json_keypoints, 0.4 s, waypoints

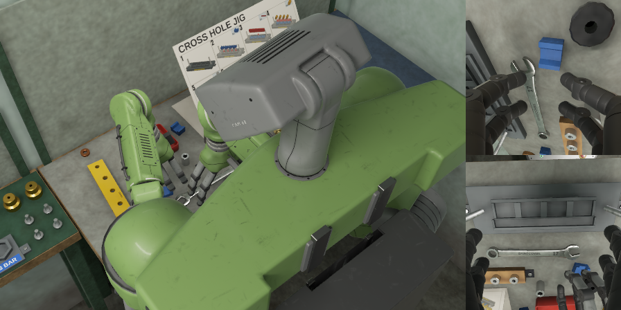R 369 -122 127, 0 0 -100, 0 100 0, 126, tips 18 -74 147, 18 74 147, -18 74 147, -18 -74 147. L 493 -63 55, -28 -20 -94, 95 -22 -24, 36, tips 18 25 147, 18 -26 146, -18 -26 146, -18 26 146. Base. Camera -235 325 1210, 48 -38 -79, -62 -79 1
{"right": {"points": [369.3, -122.0, 247.4, 369.2, -195.0, 127.4, 369.3, -48.9, 127.5], "thumb": [18.4, -73.8, 146.7], "index": [18.4, 73.6, 146.7], "middle": [-18.4, 73.6, 146.7], "ring": [-18.4, -73.6, 146.7]}, "left": {"points": [527.4, -39.6, 167.7, 519.7, -69.3, 48.5, 467.2, -57.2, 61.7], "thumb": [18.4, 25.4, 146.5], "index": [18.4, -26.1, 146.2], "middle": [-18.4, -26.1, 146.2], "ring": [-18.4, 26.1, 146.2]}, "base": [0.0, 0.0, 0.000]}

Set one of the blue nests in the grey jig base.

{"right": {"points": [369.8, -121.9, 247.2, 369.6, -194.9, 127.2, 369.7, -48.8, 127.2]}, "left": {"points": [527.8, -39.2, 137.9, 520.3, -68.9, 18.6, 467.3, -56.7, 32.0], "thumb": [18.4, 26.1, 146.7], "index": [18.4, -26.4, 146.2], "middle": [-18.4, -26.4, 146.2], "ring": [-18.4, 26.4, 146.2]}, "base": [0.0, 0.1, 0.000]}
